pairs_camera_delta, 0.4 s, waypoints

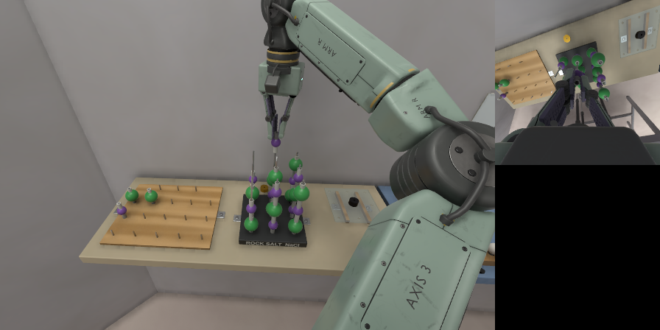R 70 -83 542, 1 81 58, 94 20 -28, 8. Camera 501, 0 -81 -58

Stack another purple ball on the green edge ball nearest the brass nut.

position x=+1 y=+39 z=+28 rotation rx=+0.0 ry=-0.1 rz=+0.2 grip=-1
